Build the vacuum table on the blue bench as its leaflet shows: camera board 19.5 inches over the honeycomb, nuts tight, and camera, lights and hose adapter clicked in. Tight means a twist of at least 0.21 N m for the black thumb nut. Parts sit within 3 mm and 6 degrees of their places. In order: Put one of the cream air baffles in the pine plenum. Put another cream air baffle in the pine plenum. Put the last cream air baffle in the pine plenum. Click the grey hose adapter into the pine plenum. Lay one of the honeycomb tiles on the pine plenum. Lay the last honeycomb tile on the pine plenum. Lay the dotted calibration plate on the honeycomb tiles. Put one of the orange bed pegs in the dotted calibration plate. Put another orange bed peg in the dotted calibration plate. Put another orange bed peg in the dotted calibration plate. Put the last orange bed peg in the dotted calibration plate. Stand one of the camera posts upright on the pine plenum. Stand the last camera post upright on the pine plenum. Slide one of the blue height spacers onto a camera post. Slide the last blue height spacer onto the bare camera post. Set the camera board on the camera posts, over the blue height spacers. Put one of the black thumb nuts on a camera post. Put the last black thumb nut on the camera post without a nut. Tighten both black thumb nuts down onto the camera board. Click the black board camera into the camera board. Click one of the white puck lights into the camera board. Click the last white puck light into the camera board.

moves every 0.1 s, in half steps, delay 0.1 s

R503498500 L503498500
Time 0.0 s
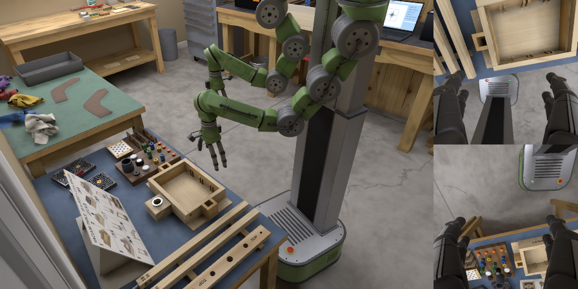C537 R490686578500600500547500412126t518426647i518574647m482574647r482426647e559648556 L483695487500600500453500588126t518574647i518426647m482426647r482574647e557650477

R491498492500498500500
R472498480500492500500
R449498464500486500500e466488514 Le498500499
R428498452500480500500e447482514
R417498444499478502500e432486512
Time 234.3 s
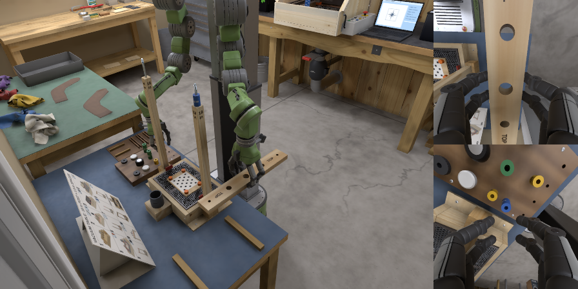C537 R421723544515599496527500596034t519475646i518525646m482525647r482475646e445643614 L513679436500600500565500424047t518532646i518468646m482468646r482532646e509626512

R500512503498500499500 Li502537485m502536487r502464487
Li502537485m502536487r502464487
Li502537485m502536487r502464487
R500498500499500502500 Li502537485m502536487r502464487
Li502537485m502536487r502464487
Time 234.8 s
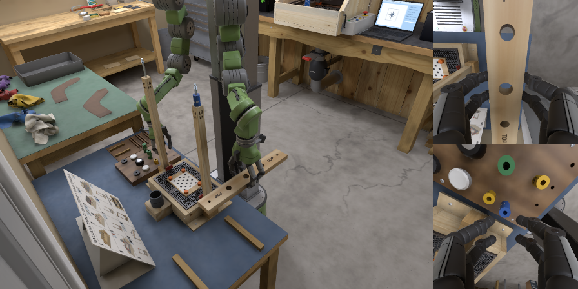C537 R421727545516599496527500596034t519475646i518525646m482525647r482475646e445644614 L513679436500600500565500424047t518532646i518468646m482468646r482532646e509626512

Li502537485m502536487r502464487
R500500503 Li502537485m502536487r502464487
R500502503 Li502537485m502536487r502464487
R499516504 Li502537485m502536487r502464487
R496534505 Li502537485m502536487r502464487
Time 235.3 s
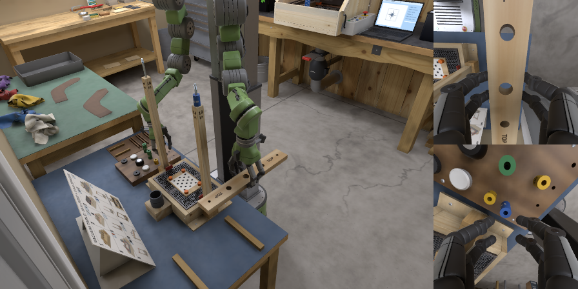C537 R421728544515599495527500596034t519475646i518525646m482525647r482475646e445644614 L513679436500600500565500424047t518532646i518468646m482468646r482532646e509626512

R497538503 Li502537485m502536487r502464487
R499532502 Li502537485m502536487r502464487
R500518503 Li502537485m502536487r502464487
R500506503 Li502537485m502536487r502464487
Li502537485m502536487r502464487
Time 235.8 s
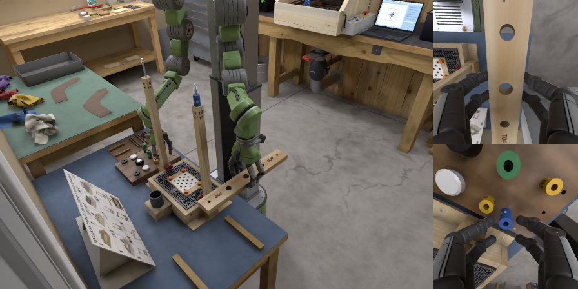C537 R420736544515599496527500596034t519475646i518525646m482525647r482475646e444646611 L513679436500600500565500424047t518532646i518468646m482468646r482532646e509626512

Li502537485m502536487r502464487
Li502537485m502536487r502464487
Li502537485m502536487r502464487
Li502537485m502536487r502464487
R500500500 Li502537485m502536487r502464487
Li502537485m502536487r502464487
Li502537485m502536487r502464487
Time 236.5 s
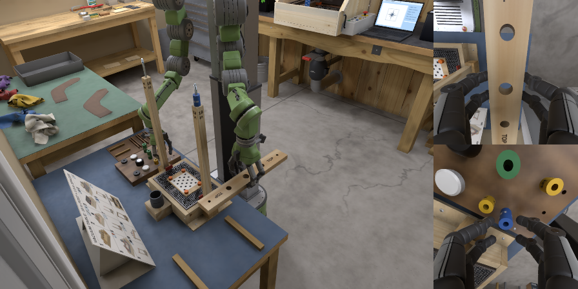C537 R420736544515599495527500596034t519475646i518525646m482525647r482475646e444646611 L513679436500600500565500424047t518532646i518468646m482468646r482532646e509626512

Li502537485m502536487r502464487
Li502537485m502536487r502464487
Rt500504500i500495500m500494500r500505500 Li502537485m502536487r502464487
Rt500510500i500490500r500510500 Li502537485m502536487r502464487
Ri500495500r500506500 Li502537485m502536487r502464487
Rt500504500i500495500m500494500r500505500 Li502537485m502536487r502464487
Rt500501500i500496499m500495499r500503499 Li502537485m502536487r502464487
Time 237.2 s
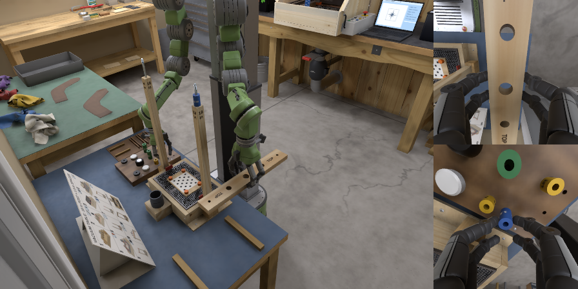C537 R420736544515599495527500596020t519483647i518519647m482519647r482482647e444646611 L513679436500600500565500424047t518532646i518468646m482468646r482532646e509626512

Rt500506497i500487495m500488495r500512496 Li502537485m502536487r502464487
Rt500513494i500480491m500481491r500519491 Li502537485m502536487r502464487
Rt500515493i500478490m500481491r500519491 Li502537485m502536487r502464487
R500488503t500516494i500478491m500486494r500514494 Li502537485m502536487r502464487
R500468503m500489496r500511496 Li502537485m502536487r502464487
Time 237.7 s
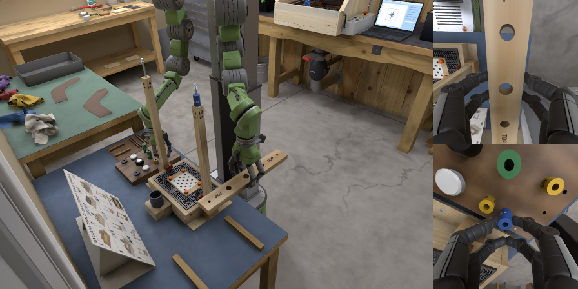C537 R420736544515599495527500596016t519484646i518516645m482505642r482494642e444646611 L513679436500600500565500424047t518532646i518468646m482468646r482532646e509626512

R497444500500502500500m500490496 Li502537485m502536487r502464487
R493418497500506500500 Li502537485m502536487r502464487
R480402489501514498500t500514495i500480492m500491496r500509496 Li502537485m502536487r502464487
R456394478501530498500t500512495i500482493m500493497r500507497 Li502537485m502536487r502464487
R439392467501542498500t500511495i500483493m500495497r500506497 Li502537485m502536487r502464487
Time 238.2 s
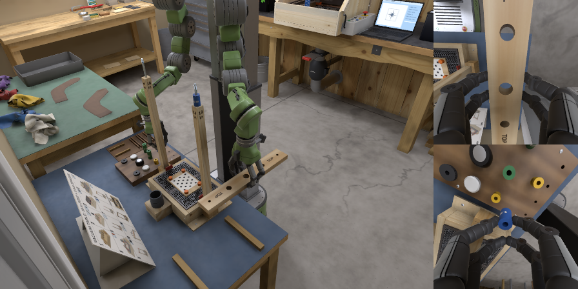C537 R417716542514599494535501594016t519484646i518516646m482506643r482494643e445643613 L513679436500600500565500424047t518532646i518468646m482468646r482532646e509626512

R435392463501548498500t500510496i500486495m500497498r500504498 Li502537485m502536487r502464487
R432392463500548500500t500509497i500487496m500498499r500502499 Li502537485m502536487r502464487
R434392465500548500500e463472450 Li502537485m502536487r502464487
R435392466501548498500i500486495m500497499r500503499e459468446 Li502537485m502536487r502464487e500506500
R435392466501548498500i500487495r500502499 Li502537485m502536487r502464487
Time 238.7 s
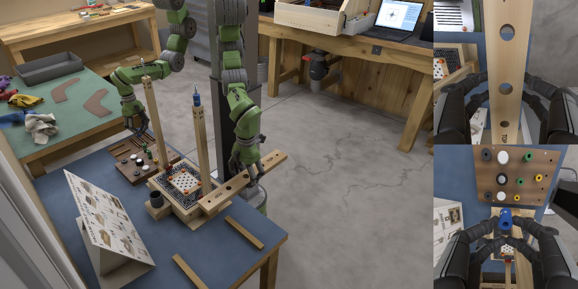C537 R399686532511599488573501569017t519484647i518516647m482507643r482494643e438636603 L513679436500600500565500424047t518532646i518468646m482468646r482532646e509626512

R434392465502548501500t500508497i500488496m500499500r500501500 Li502537485m502536487r502464487
R435390463502548501500t500507497i500490496r500499500 Li502537485m502536487r502464487
R436390464500546500500t500506497m500501500 Li502537485m502536487r502464487
R435392466500546500500i500491497 Li502537485m502536487r502464487
R435392466500548500500 Li502537485m502536487r502464487
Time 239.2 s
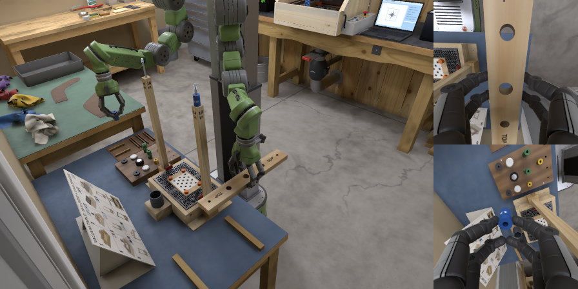C537 R381656521505599485595500530017t519484646i518516646m482507643r482492643e425622589 L513679436500600500565500424047t518532646i518468646m482468646r482532646e509627512

R435390466500548500500t500510496i500487495m500496498r500504498 Li502537485m502536487r502464487
R435390466499548502500t500514494i500480491m500489495r500510495 Li502537485m502536487r502464487
R436392464499548502500t500515494i500478491m500488495r500511495 Li502537485m502536487r502464487
R436392464499548502500t500516494i500478490m500489495r500511495 Li502537485m502536487r502464487
R435392466499548502500t500515494i500478491 Li502537485m502536487r502464487
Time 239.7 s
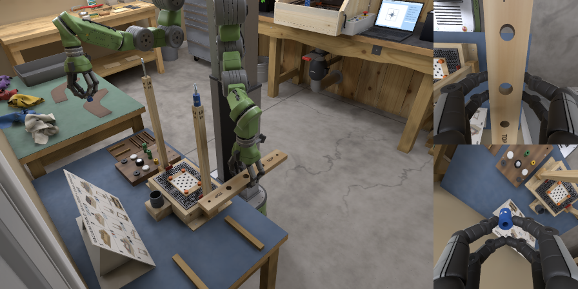C537 R362627511498599485599500485016t519484646i518516646m482505642r482494642e412598575 L513679436500600500565500424047t518532646i518468646m482468646r482532646e509627512

R437392467499548502500i500479491m500491496r500510496 Li502537485m502536486r502464486
R437392467499546502500t500513495i500481493m500492497r500508497 Li502537485m502536486r502464486
R438396468499544502500t500512495i500482493m500494497r500507497e449410451 Li502537485m502536487r502464487
R446408472499540502500t500511496i500484494m500495498r500505498e454424455 Li502537485m502536487r502464487e498498499
R458428479499532502500t500510496i500485494m500496498r500504498e466436465 Li502537485m502536487r502464487e500502497
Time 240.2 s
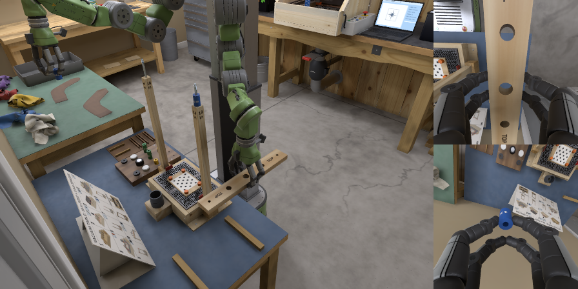C537 R345598501492599488583500445016t519484646i518516646m482506643r482494643e399570562 L513679436500600500565500424047t518532646i518468646m482468646r482532646e509627512

R471450485497522503500t500509497i500486495m500497499r500503499 Li502537485m502536487r502464487
R483470492497514503500i500487495m500498499r500502499 Li502537485m502536487r502464487
R493488499t500508497 Li502537485m502536487r502464487
Ri500488496m500499499r500502499 Li502537485m502536486r502464486
Ri500489496m500499500r500501500 Li502537485m502536486r502464486
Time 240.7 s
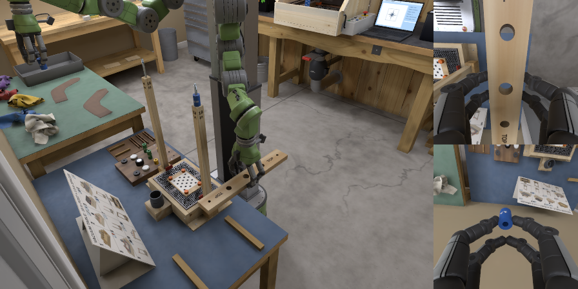C537 R339588497490599489574500432017t519484646i518516646m482507643r482493643e393558557 L513679436500600500565500424047t518532646i518468646m482468646r482532646e509627512

R502500504t499508497 Li502537485m502536487r502464487
Li502537485m502536487r502464487
Rt500507497 Li502537485m502536487r502464487 B498501500
Ri500490497m500499500r500500499 Li502537485m502536487r502464487 B492504500
Rt500506498m500501500 Li502537485m502536487r502464487 B482508500
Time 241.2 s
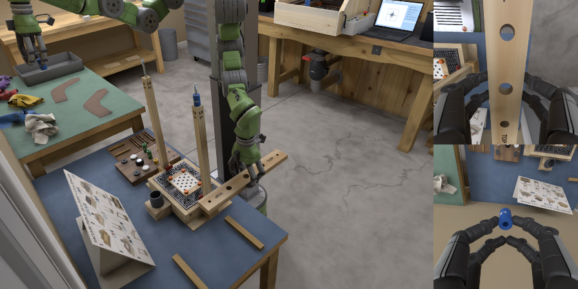C537 R339589497489599488574500433017t518484646i518516647m482507644r482493644e394558557 L513679436500600500565500424047t518532646i518468646m482468646r482532646e509627512

Rt500507498m500500499 Li502537485m502536487r502464487 B472512500
Rt500508498i500488496m500498499r500502500 Li502537485m502536487r502464487 B463517500
Rt500509496i500487495m500496498r500503499 Li502537485m502536487r502464487 B455521500
Rm500497499 Li502537485m502536487r502464487 B449523501
Rt500507497i500489496m500499500r500501500 Li502537485m502536487r502464487 B445525501
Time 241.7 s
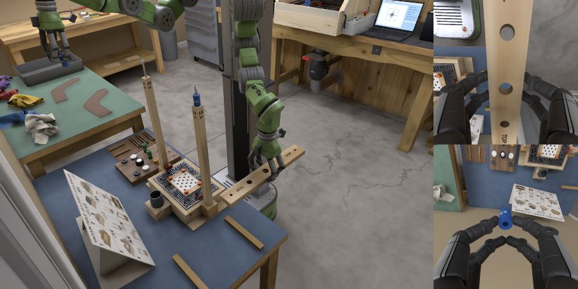C537 R359588503489599488574500433017t519484646i518516647m482507643r482493643e412558562 L534679442500600500565500424047t518532646i518468646m482468646r482532646e527627518

Li502537485m502536486r502464486 B442527500
Rt500509497i500486495m500497499r500503499 Li502537485m502536486r502464486 B440527500
Rm500496498r500504498 Li502537485m502536487r502464487 B441527501
Li502537485m502536487r502464487 B443526501
Ri500487495m500498499r500502499 Li502537485m502536487r502464487 B447524500
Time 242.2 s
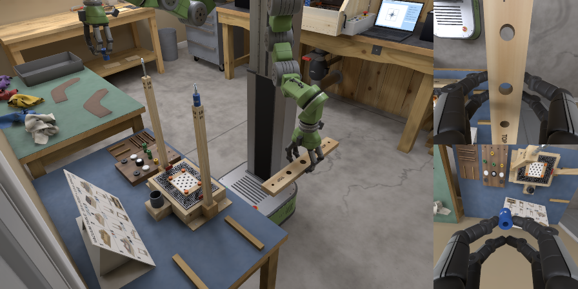C537 R394588512489599488574500433017t519484646i518516647m482507643r482493643e445558571 L568679451500600500565500424047t518532646i518468646m482468646r482532646e561627527

Rt500508497i500488495 Li502537485m502536487r502464487 B453521500
Ri500488496m500499500r500501500 Li502537485m502536487r502464487 B460519500
Li502537485m502536486r502464486 B468515500
Li502537485m502536486r502464486 B477510500
Li502537485m502536487r502464487 B487506501
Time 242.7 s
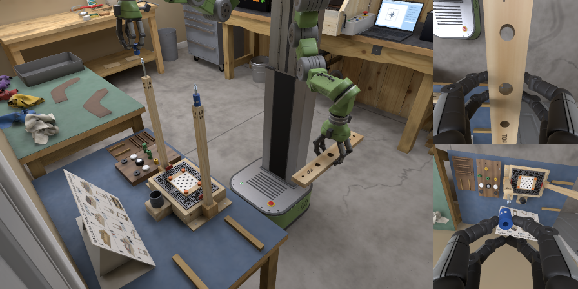C537 R419588519489599488574500433017t519484646i518516647m482507644r482493643e470558578 L593679458499600500565501424047t518532646i518468646m482468646r482532646e586627534

Rt500507498i500489496m500499500r500501500 Li502537485m502536487r502464487
Ri500490496 Li502537485m502536487r502464487
Rt500506498m500500499r500500499 Li502537485m502536487r502464487
Ri500492497m500501500r500499500 Li502537485m502536487r502464487
Rt500505499i500493498m500502501r500497501 Li502537485m502536487r502464487
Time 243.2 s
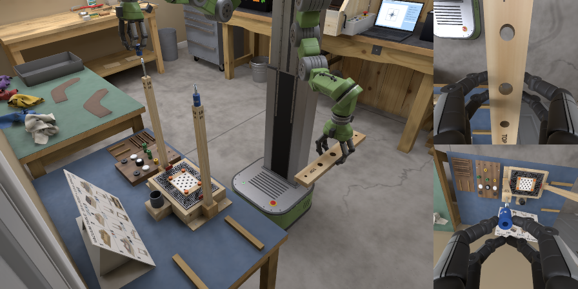C537 R419589519490599489574500433017t519483647i518516647m482507644r482493643e474558579 L593679459500600500565500424047t518532646i518468646m482468646r482532646e590627535

Rt500506498m500501501r500499501 Li502537485m502536487r502464487
Ri500491497 Li502537485m502536486r502464486
Rt500505498i500492497 Li502537485m502536486r502464486
Rt500504498i500493497m500502500r500498500 Li502537485m502536487r502464487
Ri500494498m500503501r500497501 Li502537485m502536487r502464487
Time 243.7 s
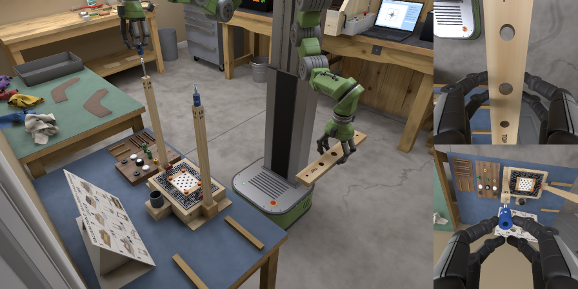C537 R420588520489599488574500433017t519484647i518517647m482509644r482491644e474558579 L595679459500600500565500424047t518532646i518468646m482468646r482532646e590627535

R499502504 Li502537485m502536487r502464487
R503508505t500507498i500491497m500498499r500502499 Li502537485m502536487r502464487
R505512507t500510496i500486494m500492496r500508496 Li502537485m502536487r502464487
R503514505t500512496i500484494m500490496r500510496 Li502537485m502536487r502464487
R501512506 Li502537485m502536486r502464486
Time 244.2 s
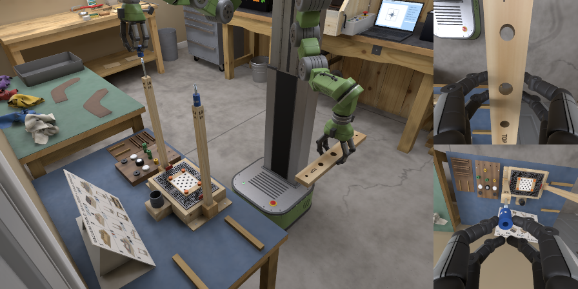C537 R420591520489599488574500433017t519484646i518516646m482507643r482493643e474560579 L594679459500600500565500424047t518532646i518468646m482468646r482532646e590627535

R499508504t500511496m500495498r500505498 Li502537485m502536486r502464486
R499504504t500509497i500486495m500497499r500503499 Li502537485m502536487r502464487
R501506506t500508497i500488496m500499500r500501500 Li502537485m502536487r502464487
R502508504t500506498i500490497m500500501r500499501 Li502537485m502536487r502464487
R502510504i500491498m500502501r500498501 Li502537485m502536487r502464487
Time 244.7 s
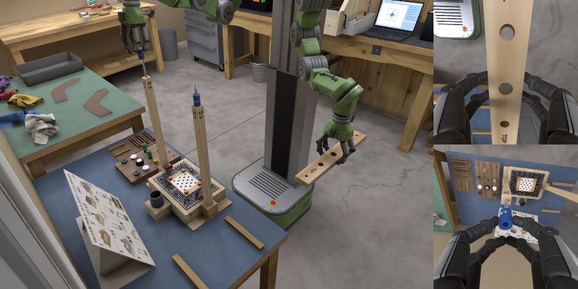C537 R420593520489599488574500433017t519484647i518517646m482507644r482493643e474562580 L594679459500600500565500424047t518532646i518468646m482468646r482532646e590627535

R502510504t500505498i500493498m500503501r500497501 Li502537485m502536487r502464487
Rt500504499i500494498m500504501r500497501 Li502537485m502536487r502464487
Rt500503499i500494498m500504501r500496501 Li502537485m502536486r502464486
R501498506i500495498 Li502537485m502536486r502464486
Li502537485m502536487r502464487
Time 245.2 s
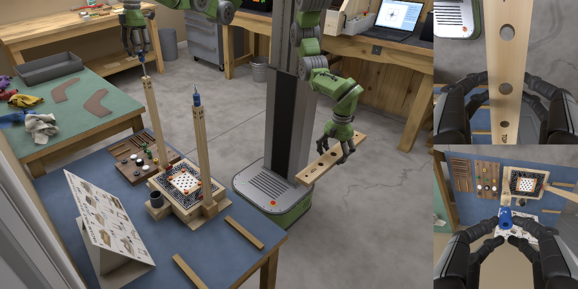C537 R420595519489599488574500433018t519484647i518517647m482511645r482489645e474564579 L594679459500600500565500424047t518532646i518468646m482468646r482532646e590627535

R501500506499500502500t500505499i500493498m500499500r500501500 Li502537485m502536487r502464487
R502504507495500503500t500506498i500491497m500497499r500503499 Li502537485m502536487r502464487
R505506507493500505500t500507497i500490496m500496498r500504498 Li502537485m502536487r502464487
R504508508493500505500t500506497i500491497m500498499r500502499 Li502537485m502536487r502464487
R502512507495500503500t500504498i500493498m500501500r500499500 Li502537485m502536487r502464487
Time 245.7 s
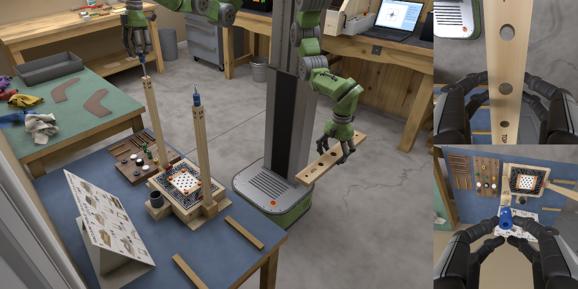C537 R420596520486598485574500433017t519484647i518517647m482509644r482491644e475567581 L594679459500600500565500424047t518532646i518468646m482468646r482532646e590627535

R502522507t500505498i500492497m500501500r500500501 Li502537485m502536487r502464487
R502532504t500508497i500488496m500496499r500504499 Li502537485m502536486r502464486
R500544503t500511496i500485494m500493497r500507497 Li502537485m502536486r502464486
R500546503r500507497 Li502537485m502536487r502464487
R501542506t500509496i500486495m500496498r500503498 Li502537485m502536487r502464487
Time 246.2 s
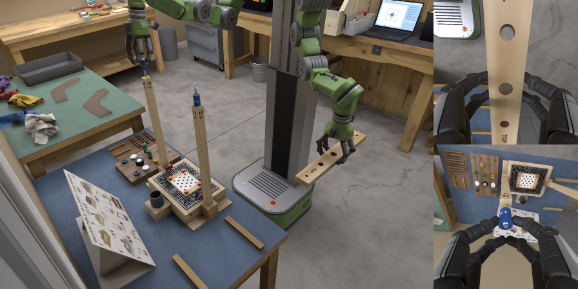C537 R421604520486598483574500433017t519484646i518516647m482507643r482493643e477575582 L594679459500600500565500424047t518532646i518468646m482468646r482532646e590627535

R501534506t500508498i500488496m500498500r500501500 Li502537485m502536487r502464487
R501524506499500502500t500507497i500489496m500499500 Li502537485m502536487r502464487
R502514504t500507498r500501500 Li502537485m502536487r502464487
Rt500506498i500491497m500501500r500499500 Li502537485m502536487r502464487
Ri500492498m500502501r500498501 Li502537485m502536487r502464487
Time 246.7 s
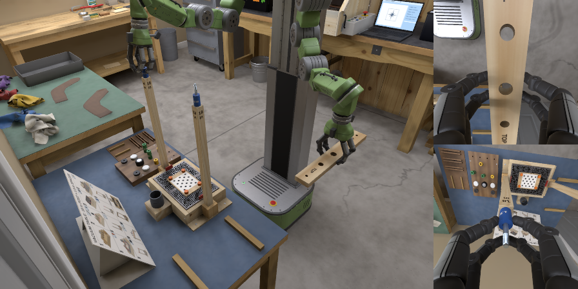C537 R421611520485597483574500433017t519484646i518517647m482507644r482493644e478582583 L594679459500600500565500424047t518532646i518468646m482468646r482532646e590627535

Rt500505498i500493498m500503501 Li502537485m502536486r502464486
R499502504r500498501 Li502537485m502536486r502464486
Rt500503499i500496499m500501500r500499500 Li502537485m502536487r502464487
Rt500501500i500499500m500499500r500501500 Li502537485m502536487r502464487
Rt500499500i500501500r500500499 Li502537485m502536487r502464487
Rt500498500i500501500m500501500r500499500 Li502537485m502536487r502464487
Rt500498500i500502500m500502500r500498500 Li502537485m502536487r502464487
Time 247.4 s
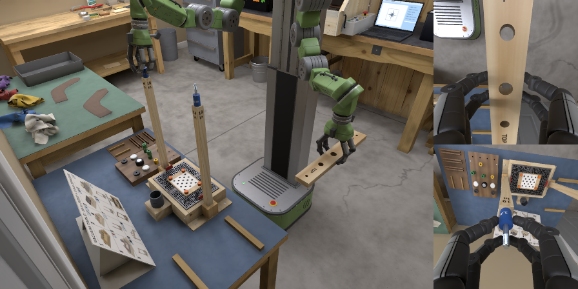C537 R421612520485597483574500433020t519483647i518518647m482509644r482491644e477582583 L594679459500600500565500424047t518532646i518468646m482468646r482532646e590627535

Rt500497500i500502500m500503500r500497500 Li502537485m502536487r502464487
Rt500493500i500507500m500511501r500489501 Li502537485m502536487r502464487
Rm500513502r500487502 Li502537485m502536486r502464486
Rm500512502 Li502537485m502536486r502464486
Ri500502499r500493501 Li502537485m502536487r502464487
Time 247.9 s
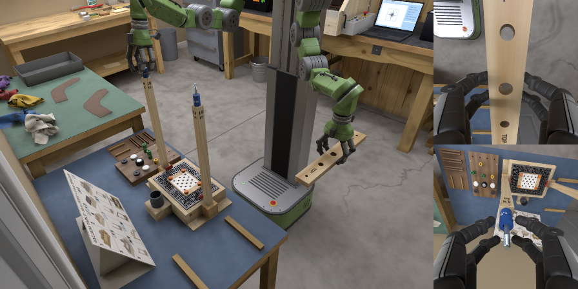C537 R421612520485597483574500433033t519476647i518524647m482519646r482481646e477582583 L594679459500600500565500424047t518532646i518468646m482468646r482532646e590627535

Li502537485m502536487r502464487
Rm500502500 Li502537485m502536487r502464487
Rr500499500 Li502537485m502536487r502464487
Li502537485m502536487r502464487
Li502537485m502536487r502464487
Li502537485m502536486r502464486
Lt500475491i502537485m502536486r502464486
Li502537485m502536487r502464487
Li502538485m502536487r502464487
Lt500474491i502538484m502537486r502464486
R503498505 Li502538484m502537486r502463486
Li502538484m502537486r502463486
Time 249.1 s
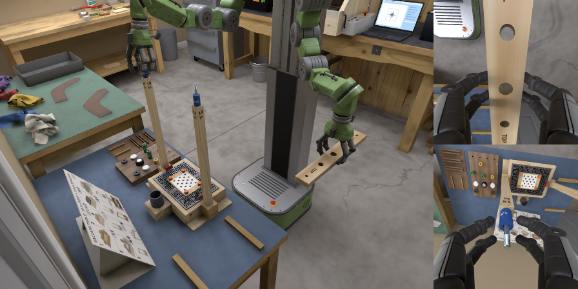C537 R421612520485597483574500433035t519475647i518525646m482525646r482476646e478582583 L594679459500600500565500424047t518532646i518468646m482468646r482532646e590627535

Li502538484m502537486r502463486
R499500504 Li502538484m502537486r502463486
R499498504 L500496503i502538484m502537486r502464486
R501480506 L498482490i502538484m502537486r502464486
R502458504 L494462475i502538484m502537486r502464486
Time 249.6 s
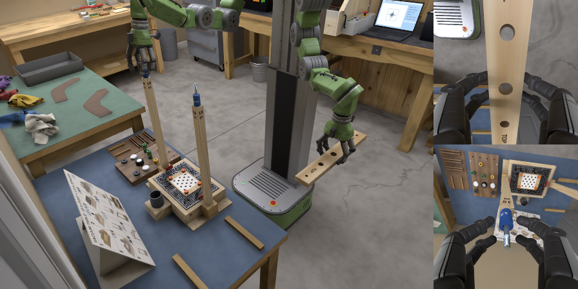C537 R421611520485597483574500433035t519475647i518525646m482525646r482476646e478582583 L594679459500600500565500424047t518532646i518468646m482468646r482532646e590627535

R500440503 L491442457i502538484m502537486r502464486
R501432506 L488428442i502538484m502537486r502464486
R494442526497490500500 L486418435i502538484m502537486r502464486
R487462554495480503500 L486416435i502538484m502537486r502464486
R481480577493472505500 L480412438499498502500i502538484m502537486r502464486
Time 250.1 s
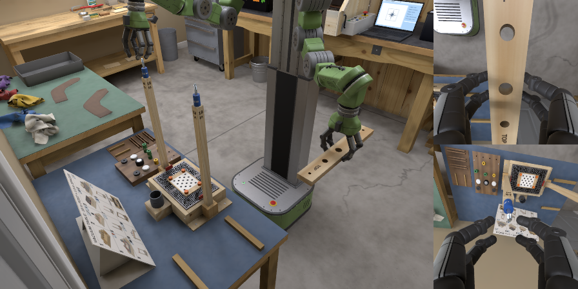C537 R420597523485597481577499437035t519475647i518525646m482525646r482476646e477572584 L591662443500600501565501424047t518532646i518468646m482468646r482532646e590617521

R477490589493466505500 L478410441497496500500i502538484m502537486r502464486
R475496595492464504500 L474408446498494499500i502538484m502537486r502464486
R475498595492464504500e494506565 L469410449500492500500i502538484m502537486r502464486e492454463
R477500589492464504500 L462410452499488502500i502538484m502537486r502464486
R479502581492464501500 L459410455500486500500i502538484m502537486r502464486
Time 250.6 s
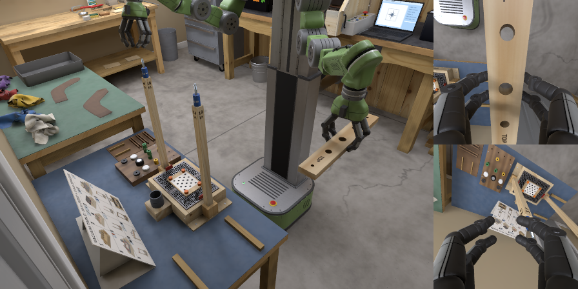C537 R414594544487595470592500461035t519475647i518525646m482525646r482476646e475577600 L585640429500600500568500427047t518532646i518468646m482468646r482532646e587599503

R484510562492464501500 L452406461498484499500i502538484m502537486r502464486
R489522542492464501500 L448408469498482499500i502538484m502537486r502464486
R494528523492466501500 L444408473497480500500i502538484m502537486r502464486
R497532510490466500500e486514512 L445408476499478502500i502538484m502537486r502464486e471420466
R499534504490464500500 L442408476499478502500i502538484m502537486r502464486
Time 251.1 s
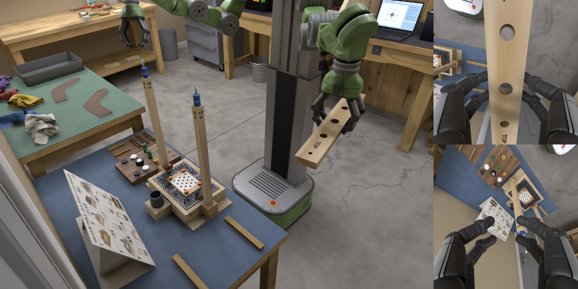C537 R411598557497591460600500494035t519475647i518525646m482525646r482476646e473581611 L571616418500600501579500439047t518532646i518468646m482468646r482532646e581576491

R501534506490464500500 L441410478497476500500i502538484m502537486r502464486
R501532506491468498500 L436422487497472500500i501538484m502537486r502464486
R499526504491474498500 L428432496499468502500i501538484m502537486r502464486
R499520504493480499500 L427452511499464502500i501538484m502537486r502464486e458474489
R501512506496486499500 L429472525497464500500i501538484m502537486r501464486e459508500
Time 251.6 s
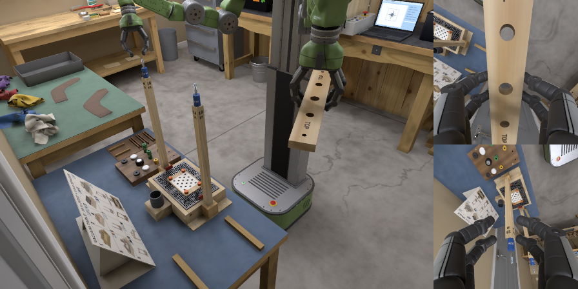C537 R411607557512588453597500525035t519475647i518525646m482525646r482476646e469584613 L554595412500600501592501462047t518532646i518468646m482468646r482532646e571553485

R502506504 L432490530498464499500i501538484m501537486r501464486e461506510
R502500504500498500500 L435494533500462500500i501538484m501537486r501464486e463500511
L437496534499462502500i501538484m501537486r501464486e464500512
L434496534499462502500i501538484m501537486r501464486e464500512
L434496534502462501500i501538484m501537486r501464486e461498510
